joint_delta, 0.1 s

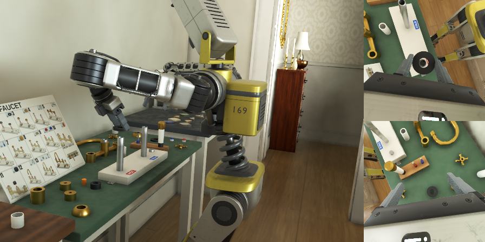R joints 117 75 -124 73 -48 79 -84, 452 -437 186, 15 54 -83, 96 -26 0, 110. L joints 108 47 -109 112 -49 65 -67, 350 83 198, -28 -48 -83, -87 50 1, 55. Torso joints 402. Base. Camera -290 1269 502, 32 -92 -20, -94 -34 6

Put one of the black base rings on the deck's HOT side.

R500500500500501500499500 L496499499501496495500490 B500500500
